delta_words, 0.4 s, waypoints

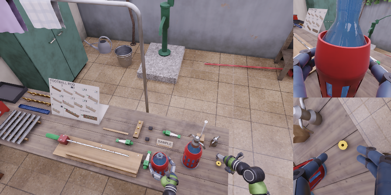R 392 1136 432, -7 93 37, 68 31 -67, 63, tips 0 -40 145, 12 39 147, -12 39 147. L 18 1063 414, -39 17 91, 92 0 40, 94, tips 0 56 145, 12 -56 146, -12 -56 146. Base. Camera 1217, -4 76 65, 100 5 0

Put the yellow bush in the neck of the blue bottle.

R near 1 open 1i500500499m500500499 L down 6 tipaway 0 close 15t500463496i500531499m500531499 B500500500
